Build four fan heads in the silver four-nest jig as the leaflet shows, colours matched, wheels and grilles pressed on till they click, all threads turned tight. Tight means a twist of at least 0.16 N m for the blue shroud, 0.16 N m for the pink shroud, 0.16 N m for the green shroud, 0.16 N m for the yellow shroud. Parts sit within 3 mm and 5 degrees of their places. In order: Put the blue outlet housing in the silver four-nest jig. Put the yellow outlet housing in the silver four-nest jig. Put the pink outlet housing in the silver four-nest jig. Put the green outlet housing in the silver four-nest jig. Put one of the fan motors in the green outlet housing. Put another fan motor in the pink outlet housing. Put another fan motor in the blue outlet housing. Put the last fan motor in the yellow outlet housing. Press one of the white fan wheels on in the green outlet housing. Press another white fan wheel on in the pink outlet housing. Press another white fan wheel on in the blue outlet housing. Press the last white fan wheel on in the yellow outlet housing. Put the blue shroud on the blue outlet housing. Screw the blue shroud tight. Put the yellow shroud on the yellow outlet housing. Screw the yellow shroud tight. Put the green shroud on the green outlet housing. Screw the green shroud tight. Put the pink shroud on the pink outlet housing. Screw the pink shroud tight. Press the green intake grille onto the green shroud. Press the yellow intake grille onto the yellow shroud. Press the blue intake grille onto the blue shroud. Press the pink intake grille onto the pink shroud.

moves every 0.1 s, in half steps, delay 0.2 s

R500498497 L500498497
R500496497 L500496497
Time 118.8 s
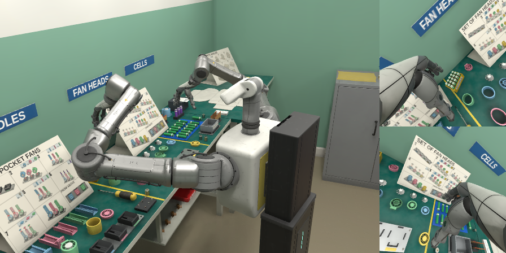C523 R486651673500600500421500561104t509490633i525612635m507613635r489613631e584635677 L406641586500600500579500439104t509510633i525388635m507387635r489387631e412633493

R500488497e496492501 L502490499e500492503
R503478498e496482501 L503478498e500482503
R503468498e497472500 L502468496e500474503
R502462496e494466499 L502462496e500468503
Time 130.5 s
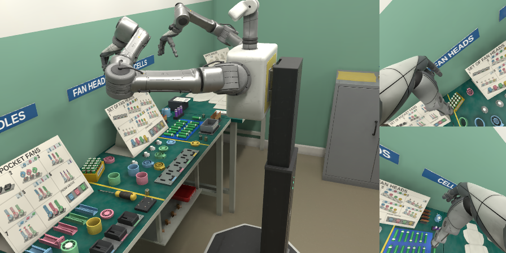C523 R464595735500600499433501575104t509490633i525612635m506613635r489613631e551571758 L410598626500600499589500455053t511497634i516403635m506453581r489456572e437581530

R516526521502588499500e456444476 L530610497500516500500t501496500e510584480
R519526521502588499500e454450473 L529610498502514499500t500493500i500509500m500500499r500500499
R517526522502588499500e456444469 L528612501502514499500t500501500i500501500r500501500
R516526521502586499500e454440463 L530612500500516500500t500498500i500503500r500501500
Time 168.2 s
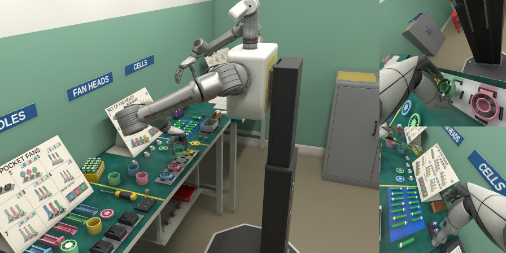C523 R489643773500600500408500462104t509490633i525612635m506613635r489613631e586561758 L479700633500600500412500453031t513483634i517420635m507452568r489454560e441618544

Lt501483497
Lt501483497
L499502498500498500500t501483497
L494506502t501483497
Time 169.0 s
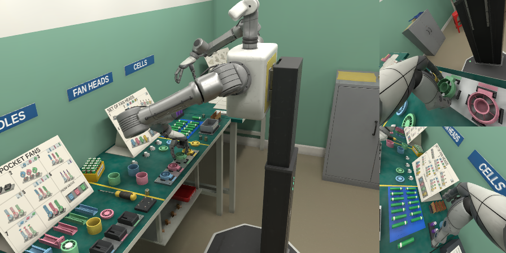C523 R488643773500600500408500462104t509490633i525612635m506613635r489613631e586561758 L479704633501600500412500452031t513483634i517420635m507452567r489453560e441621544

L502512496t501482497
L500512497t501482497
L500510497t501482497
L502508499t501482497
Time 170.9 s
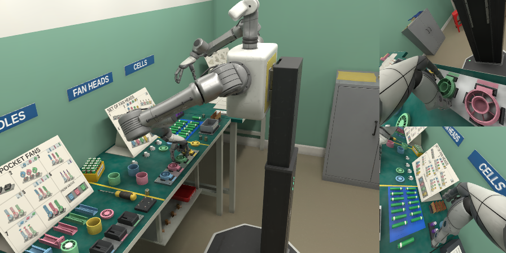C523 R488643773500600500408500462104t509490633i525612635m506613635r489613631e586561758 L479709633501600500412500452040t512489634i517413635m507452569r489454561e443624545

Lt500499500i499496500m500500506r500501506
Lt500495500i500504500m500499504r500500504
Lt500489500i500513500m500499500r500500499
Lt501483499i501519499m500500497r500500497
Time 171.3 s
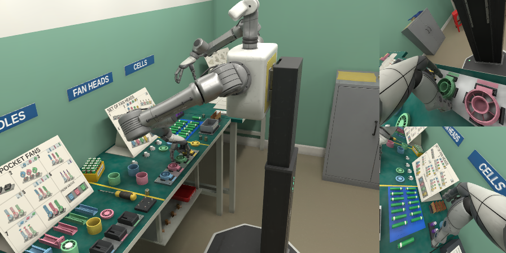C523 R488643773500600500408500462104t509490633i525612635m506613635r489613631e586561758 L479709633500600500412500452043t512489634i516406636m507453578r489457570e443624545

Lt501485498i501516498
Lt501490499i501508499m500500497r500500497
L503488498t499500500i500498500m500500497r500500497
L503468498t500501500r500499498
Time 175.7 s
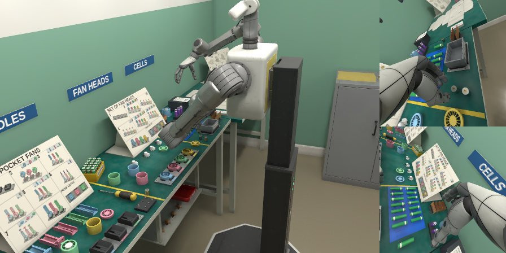C523 R488643773500600500408500462104t509490633i525612635m506613635r489613631e585561758 L504697698500600500513500401024t515471634i525430635m507430635r489457571e475657591

L512526503t500499500
L512534503
L510536500
L506532498
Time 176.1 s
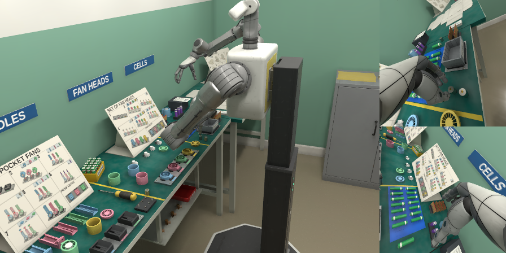C523 R488643773500600500408500462104t509490633i525612635m506613635r489613631e586561758 L506701699500600500513500401023t515469634i525431635m507430635r489457571e477658591

L502524499
L500514497
hold
hold
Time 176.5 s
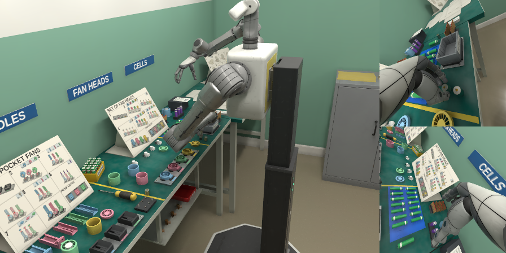C523 R488643773500600500408500462104t509490633i525612635m506613635r489613631e586561758 L507708699500600500513500401022t515469634i525431635m507430635r489457571e480660591

Li500501500
Lt501496500i500504500m500504500
Lt501495500i500505500
Li500505500m500505500
Lm500505500
Lt500501500i500500499m500505500
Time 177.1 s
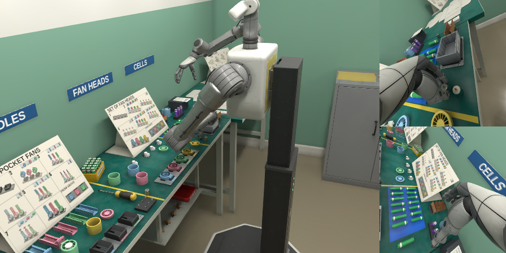C523 R488643773500600500408500462104t509490633i525612635m506613635r489613631e585561758 L507708699500600500513500401016t516466634i525434636m507433635r489457571e480661591

Lt500496499i500503499m500501499
Lt501490497i499504498m500501498r500499498
Lt501490497r500500497
L500482497t501491498i499504499m500503499r500500497
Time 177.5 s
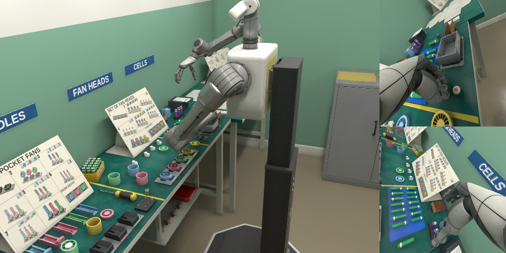C523 R488643773500600500408500462104t509490633i525612635m506613635r489613631e585561758 L507708699500600500513500401014t516466634i526436635m507435635r489457571e480661591

L501460494t500493498i499505499r500500497
L494440479500498500500t500493498r500500497
L484426457t500492498i499506498m500504498r500500497
L474434430500498500500t501491497r500499497e455484451
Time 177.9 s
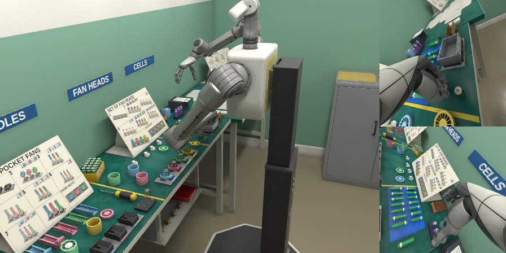C523 R488643773500600500408500462104t509490633i525612635m506613635r489613631e585561758 L507704699500600500513500401013t516464634i525435635m507435635r489456568e479660591

L462452405500496500500t501489497i499506498m500504498r500499497e451488427
L457470392t501489497r500499497
L457482389497498500500t501489497r500499497
L457490389497498500500t501489497
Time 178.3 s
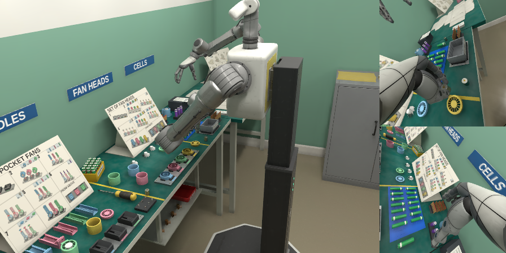C523 R488643773500600500408500462104t509490633i525612635m506613635r489613631e585561758 L501691685500600501515501401012t516464634i525436635m507435635r489455564e470658579

L457496389498498501500t501489497r500499499
L456502387498496501500t501489497r500499499e484478381
L456506387t501490497e489470377
L459514391499498498500t501490497i499506498e497468378
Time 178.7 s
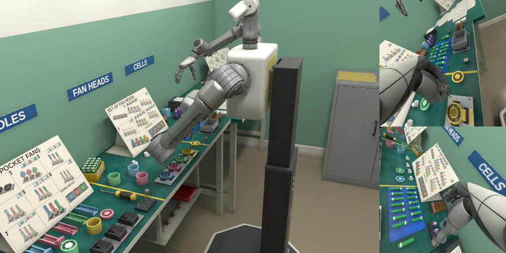C523 R488643773500600500408500462104t509490633i525612635m506613635r489613631e586561758 L490689658500600501517501402012t516464634i525436635m507435635r489454561e464655548

L461524396499498498500t501490497
L470532422t501490497
L483540455498498501500t501490497
L493532478t501490497
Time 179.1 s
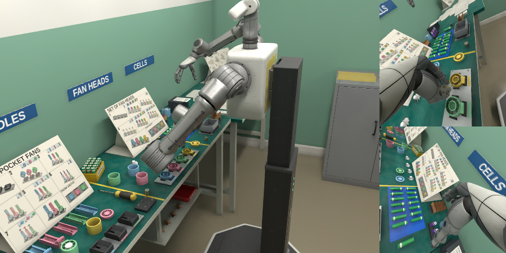C523 R488643773500600500408500462104t509490633i525612635m506613635r489613631e585561759 L481693636500600501519500402012t516464634i526436635m507435635r489454560e466649523

Lt501490497
Lt501490497
Lt501490497
Lt501490497
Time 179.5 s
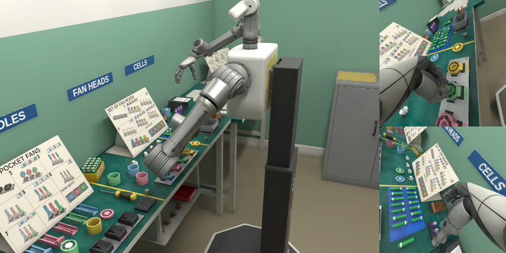C523 R489643773500600500408500462104t509490633i525612635m506613635r489613631e585561759 L480698632500600500520500402012t516464634i526436635m507435635r489454560e468650520

L500502500500500497500t501490497
L498506501504500495500t501490497
L498508501504500495500t501490497
L500510500t501490497
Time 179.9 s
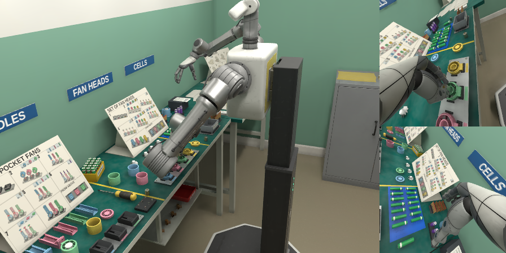C523 R488643773500600500408500462104t509490633i525612635m506613635r489613631e585561759 L480698632501600500520500402012t516464634i526436635m507435635r489454560e467650520

L502510499502500499500t501490497
L503512498t501490497
L500514497t501490497
L500514497t501490497
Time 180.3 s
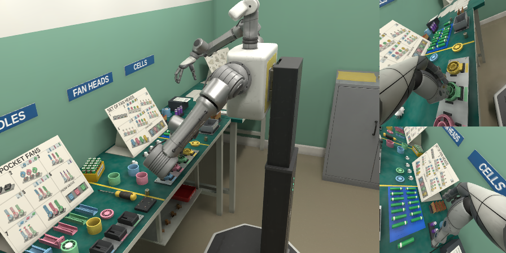C523 R488643773500600500408500462104t509490633i525612635m506613635r489613631e585561759 L480701633503600502520501402012t516464634i526436635m507435635r489454560e469650520

L500512497t501490497
L502510499t501490497
L502506499t501490497
Lt501490497
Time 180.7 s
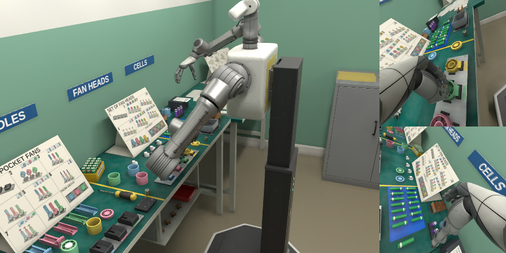C523 R488643773500600500408500462104t509490633i525612635m506613635r489613631e585561759 L479704633503600502520501402012t516464634i526436635m507435635r489454560e470651520

Lt501489497
Lt501490497
Lt500491497
Lt500496499i500503499m500502499
Lt500500501i500499500m500499500
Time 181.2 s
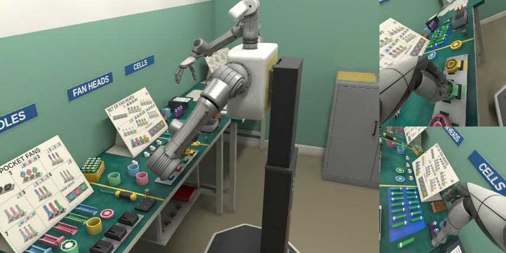C523 R488643773500600500408500462104t509490633i525612635m506613635r489613631e585561759 L479704633503600502520501402012t516464634i526436635m507435635r489454560e470652520

Lt500501500
Li500499500m500499500
Lt500501499i500499500m500499500
Lt500502500i500498500m500497500
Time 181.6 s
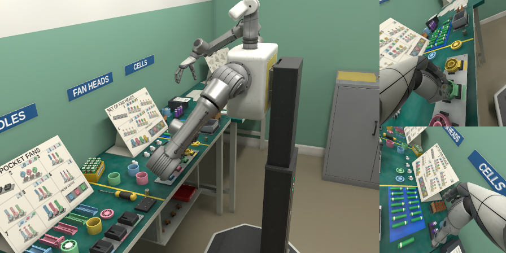C523 R488643773500600500408500462104t509490633i525612635m506613635r489613631e585561759 L480704633503600502520501402015t516466634i526435635m507434634r489454560e470652520

Lt500503500i500497500m500496500
Li500498500
Lm500499500
L500496497t499503500
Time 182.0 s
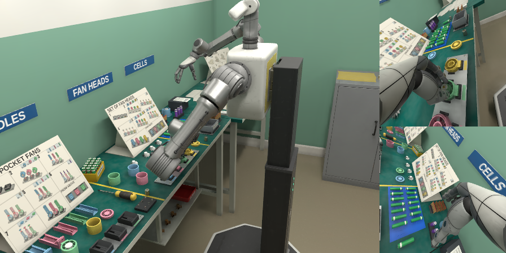C523 R488643773500600500408500462104t509490633i525612635m506613635r489613631e585561759 L479705633503600502520501402018t516467634i526433635m507431634r489454560e470652520

L500484497
L502466499m500501500
L510450513t500500501i500499500m500500501r500501503
L520440533500502500500i500498500r500501506
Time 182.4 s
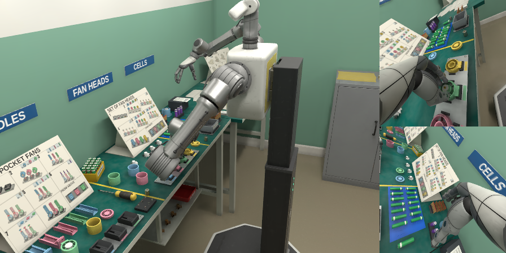C523 R488643773500600500408500462104t509490633i525612635m506613635r489613631e585561759 L479702633503600502520501402022t515469634i526432635m507431634r489454560e470651520

L534446560498502501500t500499500r500501507e469506582
L546460583498502501500t500499500r500501506e477520611
L552476594500504503500r500501505
L554486597500504503500r500501504
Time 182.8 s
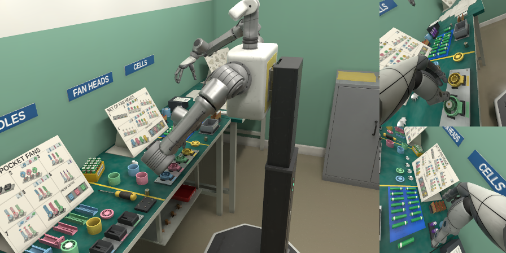C523 R488643773500600500408500462104t509490633i525612635m506613635r489613631e585561759 L485691643503600501519501402022t515469634i526430635m507431635r489455567e465651529

L554490597r500501502
L555494594500504500500
L555500594501504502500e521508613
L553504595501504502500e527504610
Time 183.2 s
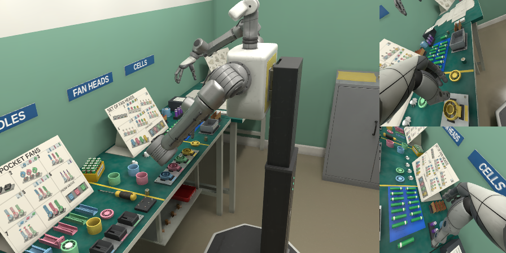C523 R488643773500600500408500462104t509490633i525612635m506613635r489613631e585561758 L497689664502600500517500401022t515468634i526430635m507431635r489456571e466657556

L552512591501502502500e534502600
L549520586501502502500e540502588
L537528565
L522534536503502500500
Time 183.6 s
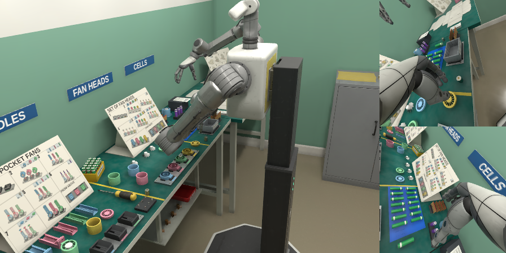C523 R488643773500600500408500462104t509490633i525612635m506613635r489613631e585561758 L508691685501600499514499401022t515468634i526430635m507431635r489457571e472659580

L510526513
hold
hold
hold
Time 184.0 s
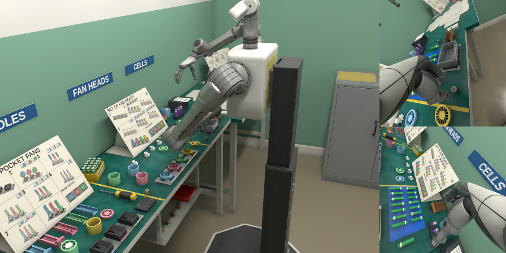C523 R488643773500600500408500462104t509490633i525612635m506613635r489613631e585561758 L512697693501600499513499401022t515468634i526430635m507431635r489457571e478660589

L506514501
L512528503
L512534503
L510536500
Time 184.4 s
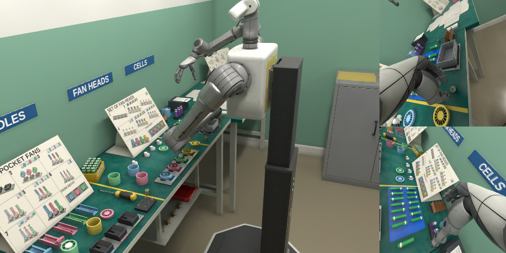C523 R488643773500600500408500462104t509490633i525612635m506613635r489613631e585561758 L513699694501600500513500401022t515468634i526430635m507431635r489457571e479661589

L506534498
L502528499
L502516499
hold
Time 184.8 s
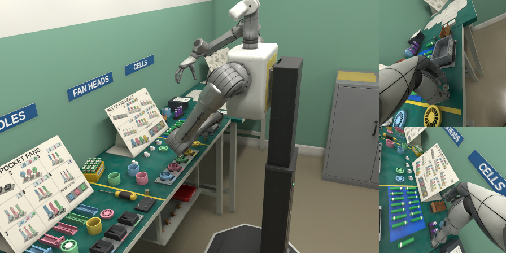C523 R488643773500600500408500462104t509490633i525612635m506613635r489613631e585561758 L515707694501600500513500401022t515468634i526430635m507431635r489457571e482663588

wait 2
Lt501496500i500503500m500503500
Lt501495500i500505500m500505500
Lt501495500m500505500
Lt500498500i500505500m500505500
